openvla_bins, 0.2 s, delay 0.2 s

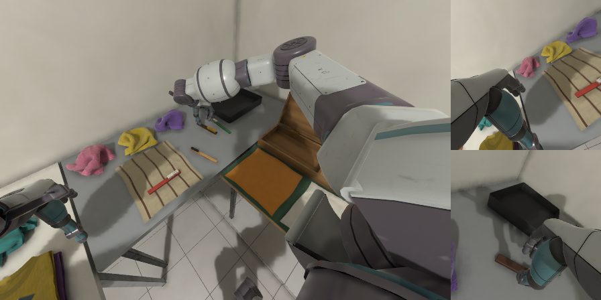R -129 -181 893, -1 67 74, 63 -57 52, 40, tips 21 28 153, 30 88 154, 5 88 154. L -394 166 389, 0 66 75, 70 53 -47, 119, tips 22 14 152, 30 -130 154, 6 -130 154. Base. Head -45 48. Camera 1406, 0 -67 -74

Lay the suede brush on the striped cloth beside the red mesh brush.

128 134 134 128 128 128 87 128 128 128 128 128 128 128 128 128 128 128 128 128 128 128 255 128 128 128 128 128 128 128 128 128 128 128 128 128 128
